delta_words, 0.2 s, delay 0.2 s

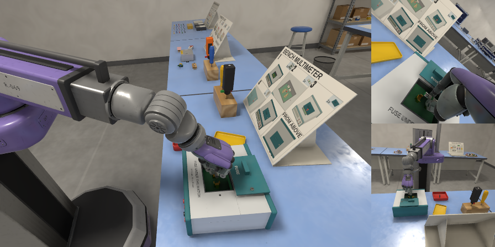R 47 404 317, -5 100 0, 100 5 4, 0, tips 15 41 121, 16 60 122, 7 32 71, -8 29 64, -17 31 57. Camera 517, -4 61 79, 100 7 0

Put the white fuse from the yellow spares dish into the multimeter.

R right 1 down 11 ccw 1 open 1t501514494i502487496m500500499r500500499l501500501
